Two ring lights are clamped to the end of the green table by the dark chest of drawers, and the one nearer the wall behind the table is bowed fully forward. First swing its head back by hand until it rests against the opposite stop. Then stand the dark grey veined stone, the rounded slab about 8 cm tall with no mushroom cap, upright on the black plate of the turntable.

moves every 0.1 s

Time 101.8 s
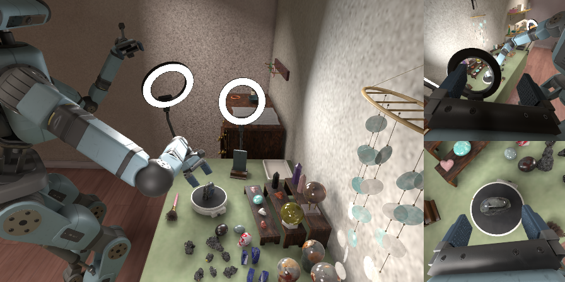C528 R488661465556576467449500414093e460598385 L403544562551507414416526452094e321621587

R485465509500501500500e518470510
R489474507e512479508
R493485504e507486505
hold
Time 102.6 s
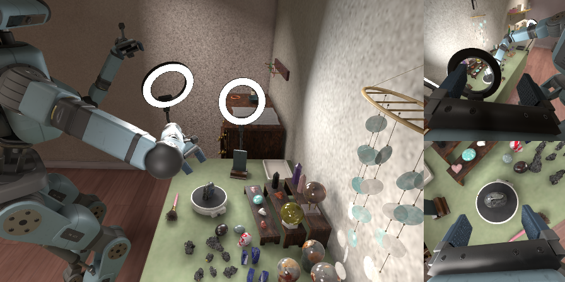C528 R482649468556576466448500414093e466588388 L403544562551507414416526452094e321621587

hold
hold
hold
hold
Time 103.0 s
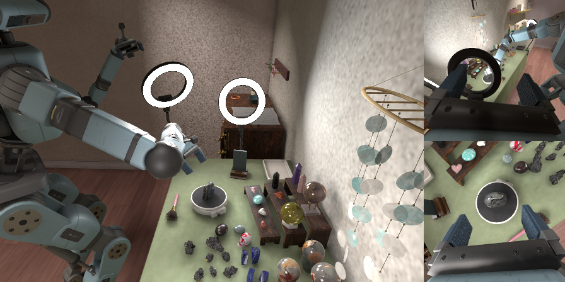C528 R482649468556576466448500414093e466588388 L403544562551507414416526452094e321621587

done
